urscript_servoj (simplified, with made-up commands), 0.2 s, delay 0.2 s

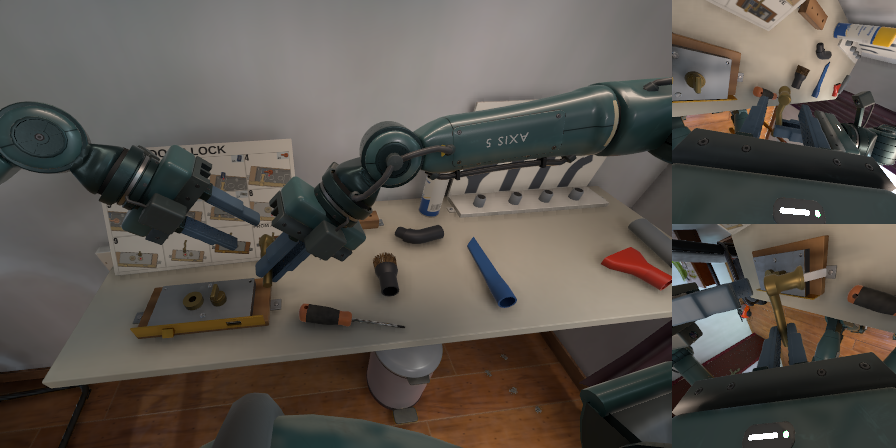R joints 107 43 -106 122 -66 37 67, 369 2 148, 0 71 -71, 0 -71 -71, 11. L joints 99 47 -94 110 121 -52 54, 430 37 172, 0 -70 -71, 0 -71 70, 44. Torso joints 251. Base. Head -14 41. Camera 111 -21 441, 73 -19 -66, -25 -97 0
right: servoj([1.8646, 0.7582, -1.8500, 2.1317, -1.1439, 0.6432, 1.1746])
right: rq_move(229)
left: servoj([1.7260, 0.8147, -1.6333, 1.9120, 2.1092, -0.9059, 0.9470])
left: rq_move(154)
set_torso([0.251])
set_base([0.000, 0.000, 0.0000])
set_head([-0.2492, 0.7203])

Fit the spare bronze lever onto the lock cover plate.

right: servoj([1.8656, 0.7591, -1.8494, 2.1324, -1.1442, 0.6431, 1.1736])
right: rq_move(255)
left: servoj([1.7190, 0.7955, -1.6409, 1.9124, 2.0922, -0.8869, 0.9618])
